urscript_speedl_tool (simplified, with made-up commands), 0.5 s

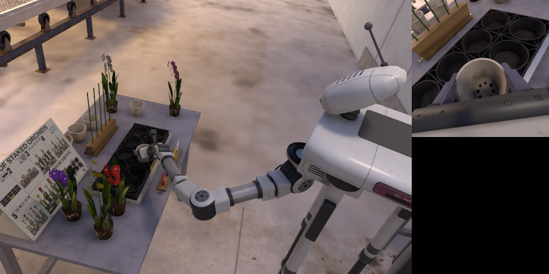R -178 1034 1194, -45 58 68, 83 0 56, 80. Base. Camera 1107, 8 61 79, 99 -13 0

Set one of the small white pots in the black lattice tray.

speedl(in_tool([-0.009, 0.000, 0.006, 0.00, -0.01, 0.01]), a=5)
rq_move(33)
set_base([0.000, 0.000, 0.000])
